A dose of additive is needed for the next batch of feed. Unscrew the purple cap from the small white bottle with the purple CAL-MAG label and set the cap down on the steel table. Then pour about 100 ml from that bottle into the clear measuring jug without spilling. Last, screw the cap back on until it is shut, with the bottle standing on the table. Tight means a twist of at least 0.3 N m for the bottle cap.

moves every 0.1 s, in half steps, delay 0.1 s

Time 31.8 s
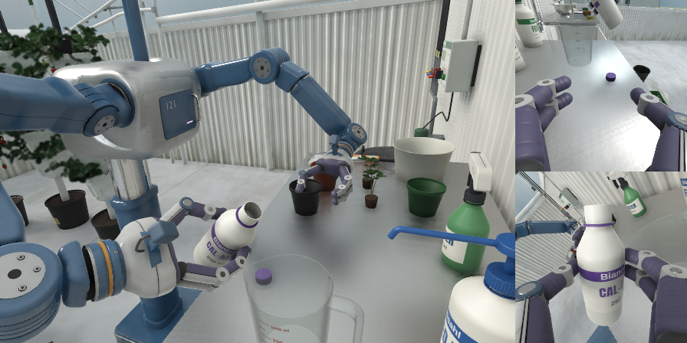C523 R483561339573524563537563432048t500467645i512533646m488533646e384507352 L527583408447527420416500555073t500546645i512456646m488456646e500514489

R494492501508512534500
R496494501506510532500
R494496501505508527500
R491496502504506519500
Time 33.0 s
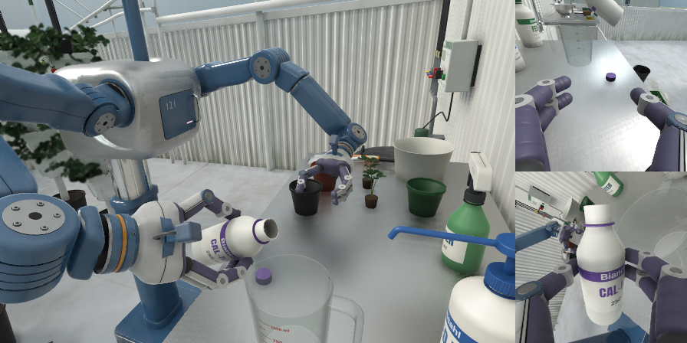C523 R485562337568543559509575434048t500467645i512533646m488533646e386502354 L527583408447527420416500555073t500546645i512456646m488456646e500514489

R487494506
hold
hold
hold
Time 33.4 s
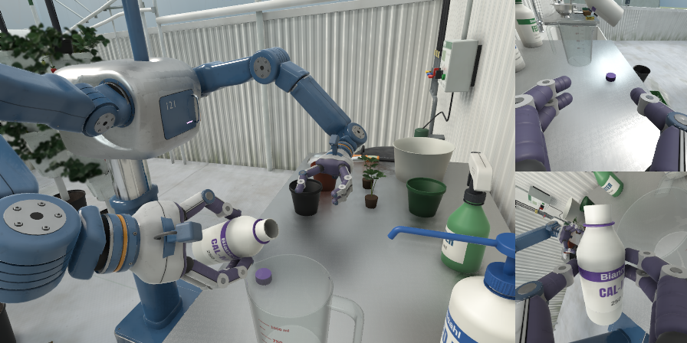C523 R485562337568543559509575434048t500467645i512533646m488533646e386502354 L527583408447527420416500555073t500546645i512456646m488456646e500514489

R489492506502502502500
R488494508503502505500
R490496510508500512500
R492496509513500519500
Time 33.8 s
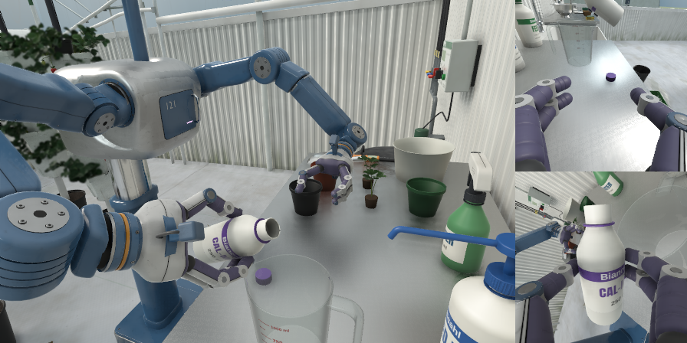C523 R486562338567544559507576436048t500467645i512533646m488533646e386501354 L527583408447527420416500555073t500546645i512456646m488456646e500514489

R495496505516502525500
R496496501517502530500
R496494501519502530500
R494492501521502530500
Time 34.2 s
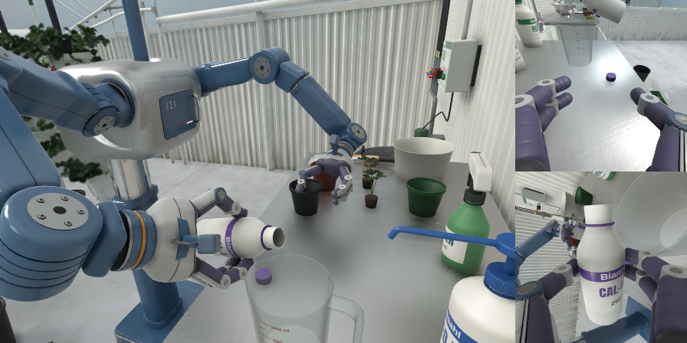C523 R487563338558548565492583446048t500467645i512533646m488533646e395499355 L527583408447527420416500555073t500546645i512456646m488456646e500514489

R494492501519502528500
R493492503516502525500
R493492503512502521500
R491494502510500514500
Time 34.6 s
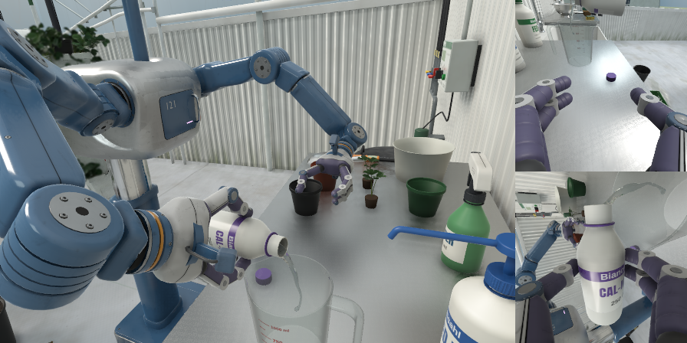C523 R487562338548550572473586458048t500467645i512533646m488533646e408500357 L527583408447527420416500555073t500546645i512456646m488456646e500514489

R491494504505500507500
hold
hold
hold
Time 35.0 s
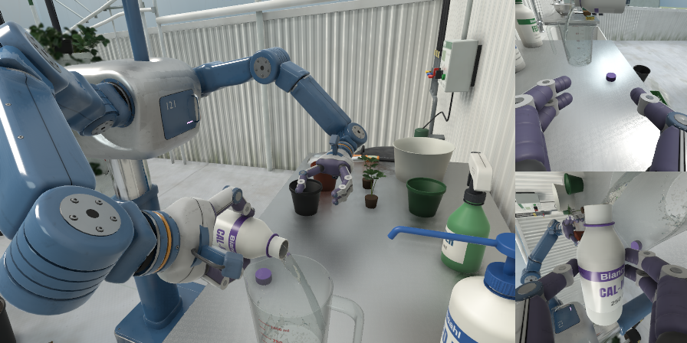C523 R487562338546550574471587460048t500467645i512533646m488533646e410501357 L527583408447527420416500555073t500546645i512456646m488456646e500514489

hold
hold
hold
R489496502500502502500
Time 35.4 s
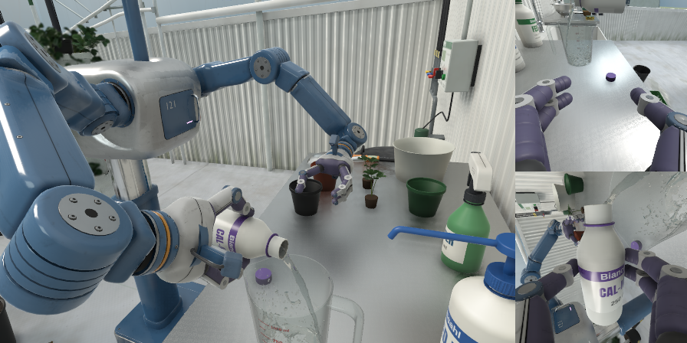C523 R487562338546550574471587460048t500467645i512533646m488533646e410501357 L527583408447527420416500555073t500546645i512456646m488456646e500514489

hold
hold
hold
hold
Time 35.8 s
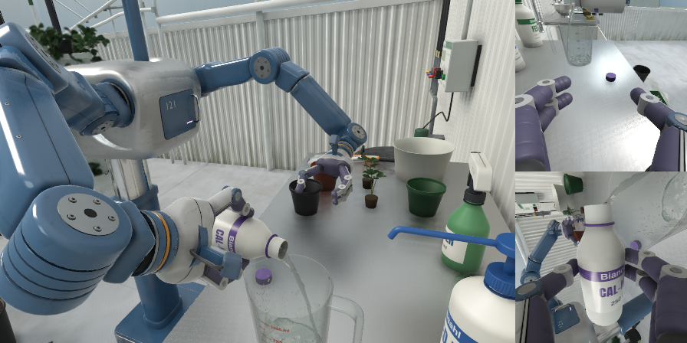C523 R487562338546550573470586459048t500467645i512533646m488533646e410501357 L527583408447527420416500555073t500546645i512456646m488456646e500514489

hold
hold
R491496504498502498500
R491496504497502495500
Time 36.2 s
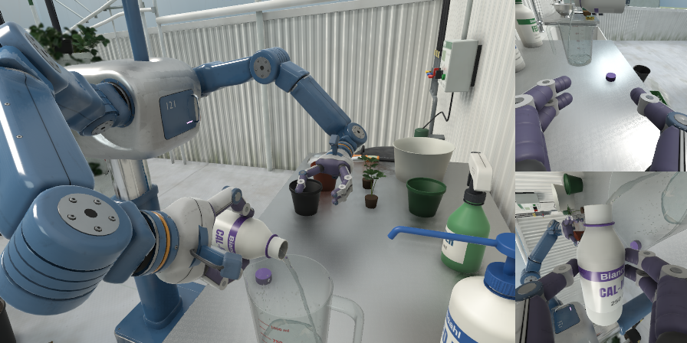C523 R487562338546550573470586459048t500467645i512533646m488533646e410501357 L527583408447527420416500555073t500546645i512456646m488456646e500514489

R489496504494502491500
R487498506488502486500
R485498503484502479500
R483498503483502472500
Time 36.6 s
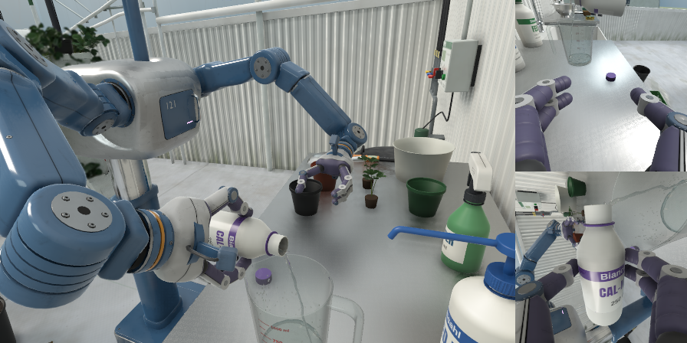C523 R487562338552550569481586452048t500467645i512533646m488533646e404499356 L527583408447527420416500555073t500546645i512456646m488456646e500514489

R483498505481502470500
R485496503481502472500
R483492505483502474500
R482492507484502477500
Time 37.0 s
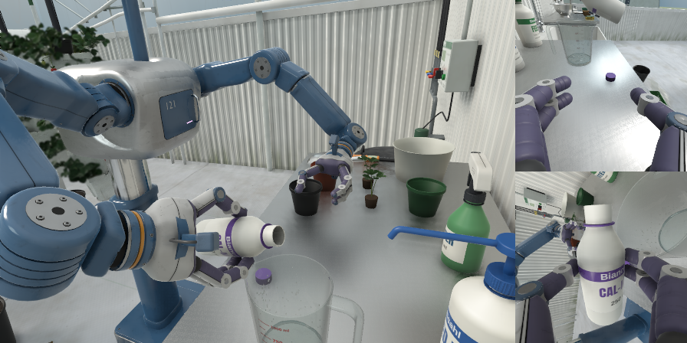C523 R486563339562547563498581442048t500467645i512533646m488533646e394499355 L527583408447527420416500555073t500546645i512456646m488456646e500514489

R483492505487502481500
R483492505492500488500
R483494505495500495500
hold
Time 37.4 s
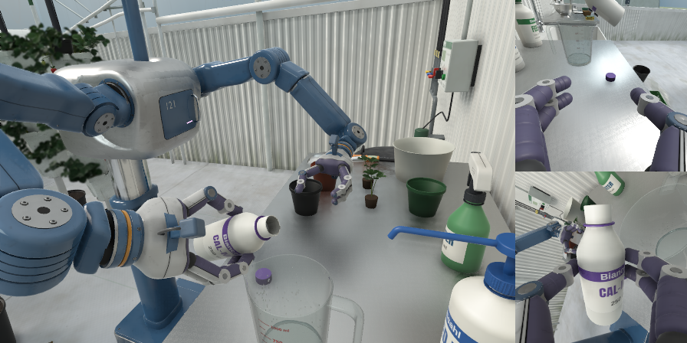C523 R486562339568543559509575434048t500467645i512533646m488533646e385502354 L527583408447527420416500555073t500546645i512456646m488456646e500514489

hold
hold
hold
hold
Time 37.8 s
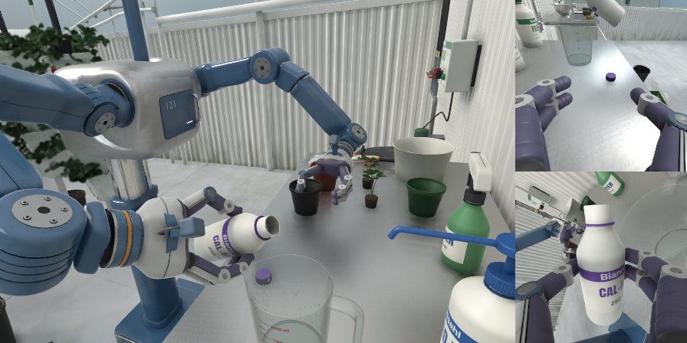C523 R486562339568543559509575434048t500467645i512533646m488533646e385502354 L527583408447527420416500555073t500546645i512456646m488456646e500514489

hold
hold
hold
hold
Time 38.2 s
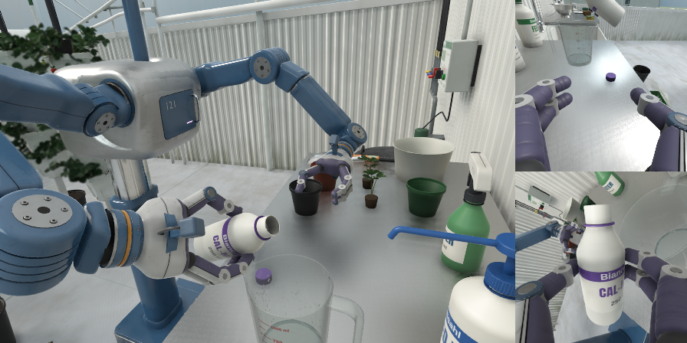C523 R486562339568543559509575434048t500467645i512533646m488533646e385502354 L527583408447527420416500555073t500546645i512456646m488456646e500514489

hold
hold
hold
hold
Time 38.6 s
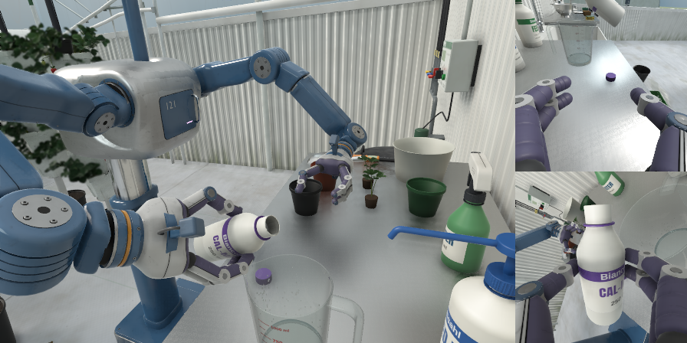C523 R486562339568543559509575434048t500467645i512533646m488533646e385502354 L527583408447527420416500555073t500546645i512456646m488456646e500514489

R485492505501500496500
R483492505500498492500
R481492504497496485500
R478492506496496477500
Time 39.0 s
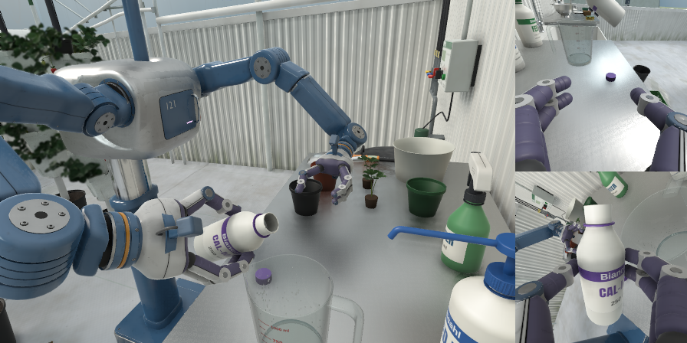C523 R485562340570539560516573434048t500467645i512533646m488533646e384503353 L527583408447527420416500555073t500546645i512456646m488456646e500514489

R476492508495494471500
R476492508494492468500
R476496510492490468500
R475498512490488468500
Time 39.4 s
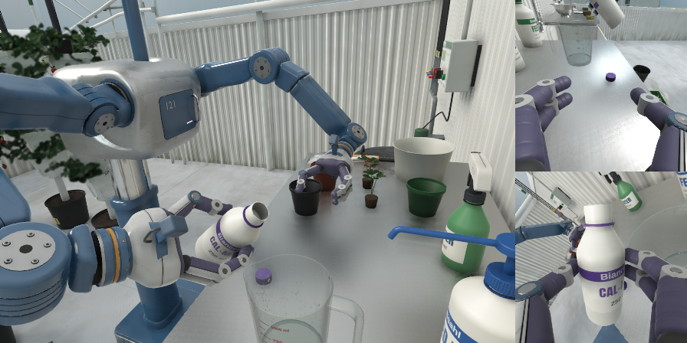C523 R483561341574525563537563432048t500467645i512533646m488533646e382507352 L527583408447527420416500555073t500546645i512456646m488456646e500514489

R476498518490488470500
R479498526490490470500
R482500541488492469500
R487500557483494470500
